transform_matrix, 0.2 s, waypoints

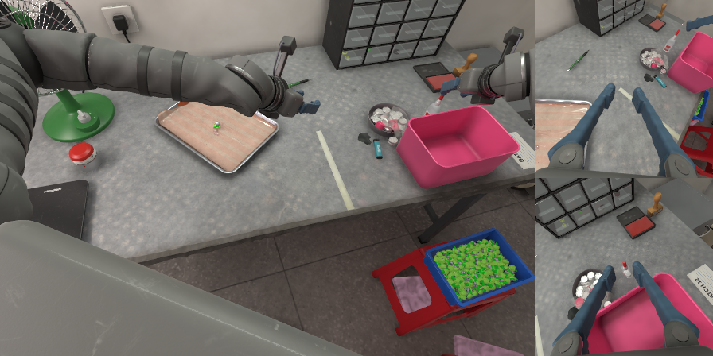R 832 -219 160, 70 13 -70, 19 -98 1, 33. L 619 128 186, 72 -29 -63, -39 -92 -2, 34. Camera 86 25 664, 52 19 -83, 35 -94 0
right matrix: 0.688 0.187 0.702 0.832 0.138 -0.982 0.127 -0.219 0.713 0.009 -0.701 0.160; gripper: 0.033
left matrix: 0.577 -0.393 0.716 0.619 -0.262 -0.919 -0.294 0.128 0.774 -0.018 -0.633 0.186; gripper: 0.034

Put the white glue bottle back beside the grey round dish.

right matrix: 0.708 0.190 0.680 0.786 0.140 -0.982 0.129 -0.229 0.692 0.004 -0.722 0.197
left matrix: 0.577 -0.391 0.717 0.619 -0.260 -0.920 -0.292 0.128 0.774 -0.018 -0.633 0.186
